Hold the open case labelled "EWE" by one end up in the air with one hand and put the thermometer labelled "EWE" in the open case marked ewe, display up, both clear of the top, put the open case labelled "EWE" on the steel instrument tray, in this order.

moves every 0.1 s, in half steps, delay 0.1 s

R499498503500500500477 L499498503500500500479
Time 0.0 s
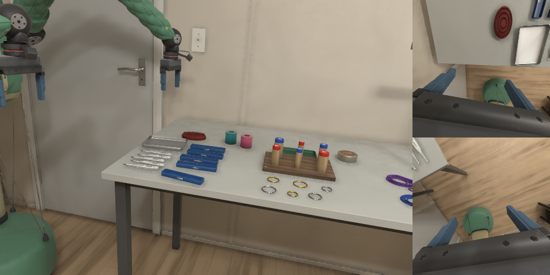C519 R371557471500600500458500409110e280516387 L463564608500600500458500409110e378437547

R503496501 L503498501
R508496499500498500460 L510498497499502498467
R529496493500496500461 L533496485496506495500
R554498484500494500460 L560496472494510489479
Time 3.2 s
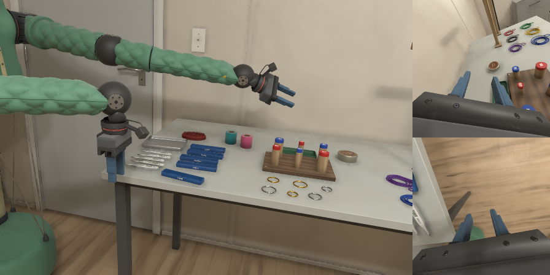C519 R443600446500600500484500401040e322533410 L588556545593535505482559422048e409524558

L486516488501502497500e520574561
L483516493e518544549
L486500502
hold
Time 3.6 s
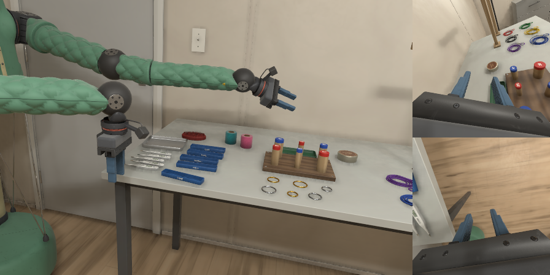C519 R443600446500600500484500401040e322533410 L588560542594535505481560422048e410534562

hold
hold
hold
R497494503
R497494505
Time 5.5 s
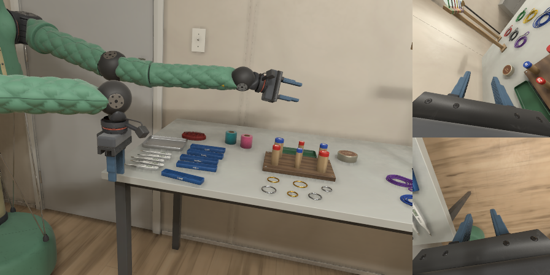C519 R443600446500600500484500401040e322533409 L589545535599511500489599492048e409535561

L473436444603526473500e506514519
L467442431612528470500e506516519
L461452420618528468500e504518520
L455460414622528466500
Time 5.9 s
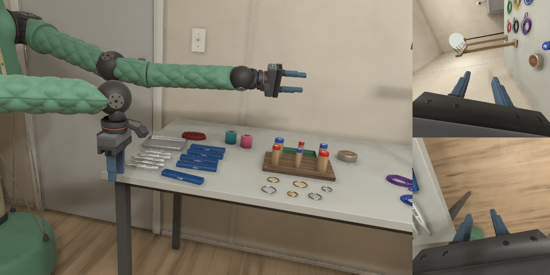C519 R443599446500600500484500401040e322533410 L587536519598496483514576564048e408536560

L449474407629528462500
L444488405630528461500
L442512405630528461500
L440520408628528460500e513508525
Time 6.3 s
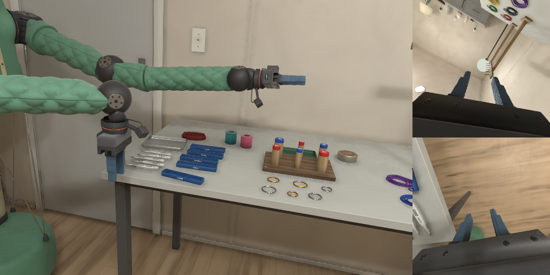C519 R443599446500600500484500401040e322533410 L579535498591497459540490591048e407541560

L442538420627528458500e516500529
L443546428625530459500e514492523
L447554442620528461500e518484522
L451562453613528461500e518480515
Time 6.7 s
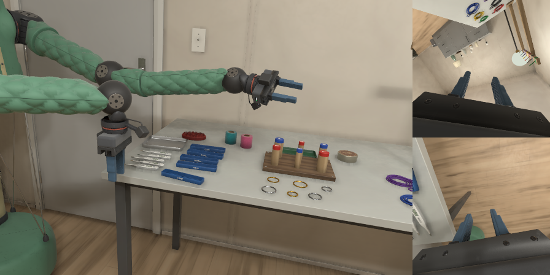C519 R443599446500600500484500401040e322533410 L571545484584512447540421547048e406547562

L460562467606528465500e514466512
L463560478599526468500e519464506
L468552487592524472500e514458504
L474548498582522475500e515456501
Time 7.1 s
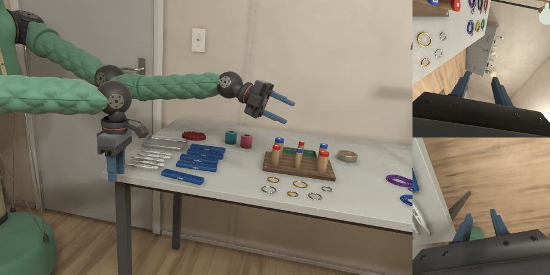C519 R443599446500600500484500401040e322533410 L564560477580532449515407465048e406550563

L477540501573520478500e514454498
L478536505561518482500e515456495
L481526506552514485500
L486520509541510489500
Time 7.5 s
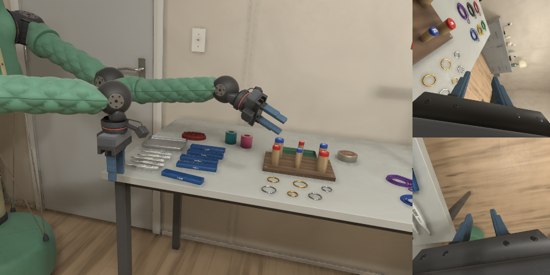C519 R443599446500600500484500401040e322533410 L561567477579542455498429430048e405551563

L490512508529506493500
L492504507516504497500
L492498507508502498500
L494496506
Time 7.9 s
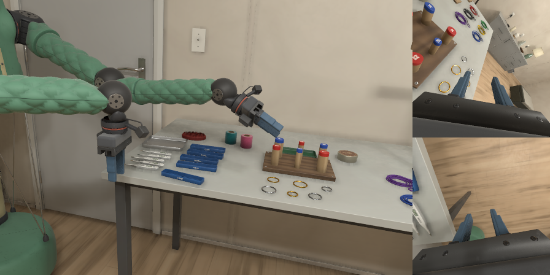C519 R443600446500600500484500401040e322533410 L560571477580546460491443418048e405552564

L493496504500500500500
hold
hold
L491496505
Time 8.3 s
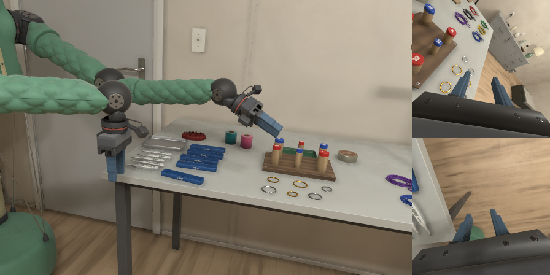C519 R443599446500600500484500401040e322533410 L559571477580546460491444418048e405552564

L483496506501502502500
L462496506506506504500
L442494504511508507500
L423498504514510510500
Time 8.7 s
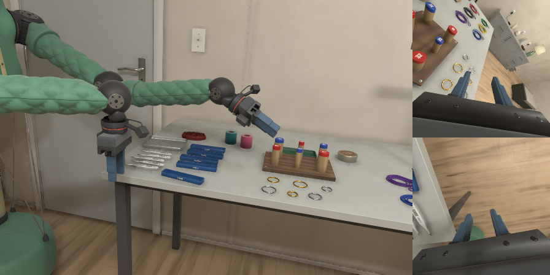C519 R443600446500600500484500401040e322533410 L553571478577549460490447416048e402561565

L411496504516512510500
L407496505516512510500
L407496505518512509500
L411496504518512509500
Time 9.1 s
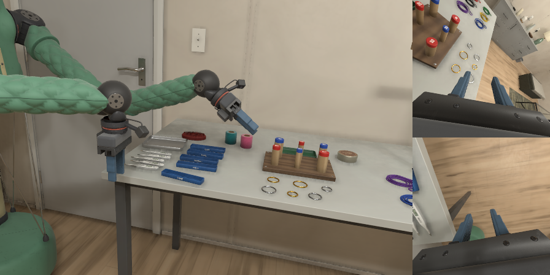C519 R443599446500600500484500401040e322533410 L535570479570559460486456411048e394576567

L409500505520512508500
L407504505519512506500
L407510505518512505500
L409526505518512505500
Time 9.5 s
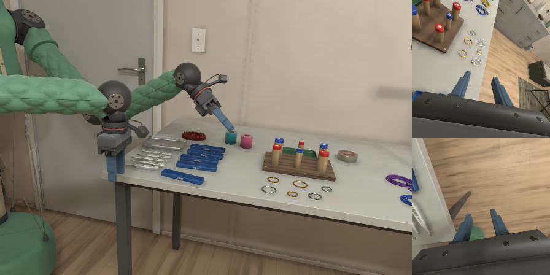C519 R443599446500600500484500401040e322533410 L518571480565566462481466408048e387587569

L409542505520512504500
L411560504520514504500
L411570504520514502500
L411578506519512500500
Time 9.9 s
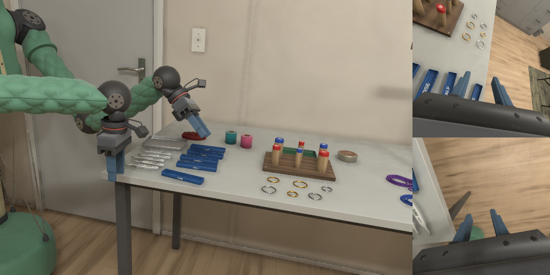C519 R443599446500600500484500401040e322533410 L500581481560572466473479406048e378599573

L411580504521512499500
L413570505520512498500
L413558505518512498500
L428540507514510498500
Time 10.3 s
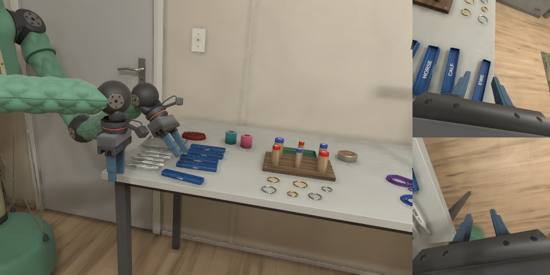C519 R443599446500600500484500401040e322533410 L482597481559576472465493407048e367610579

L446524503512508498500
L472512503
L488504502502502499500
hold
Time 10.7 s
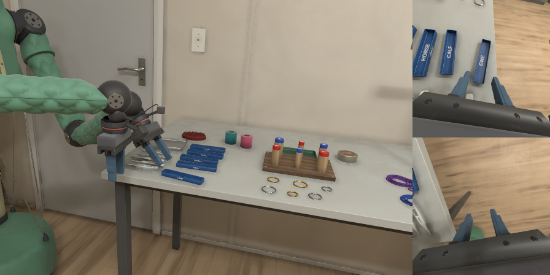C519 R443599446500600500484500401040e322533410 L472602482559577474460500408048e364614582

hold
hold
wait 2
R498496501 L497494503
L497492505
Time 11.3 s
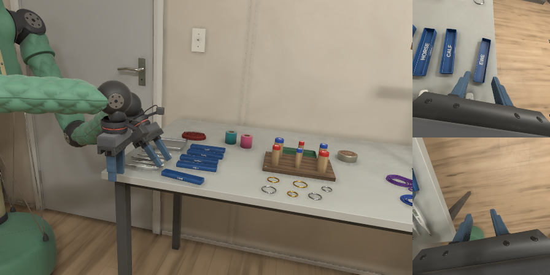C519 R443599446500600500484500401040e322533410 L472602482559577474460500408048e364614582

hold
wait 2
L501500502
L503504501
L506514500
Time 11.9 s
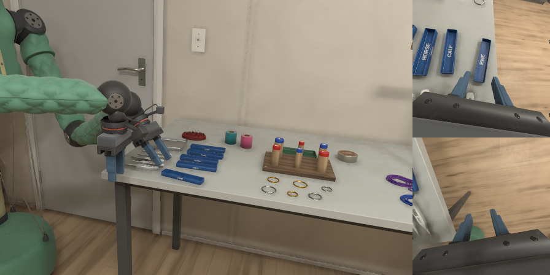C519 R443599446500600500484500401040e322533410 L472602482559577474460500408048e364614582

L510524499
L514530498
R499496503 L514528498
L508520499
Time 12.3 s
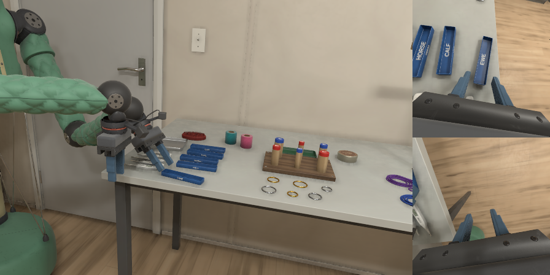C519 R443599446500600500484500401040e322533410 L475608481559577474460500408048e364614582

L504510501
hold
hold
L499496503500500500476
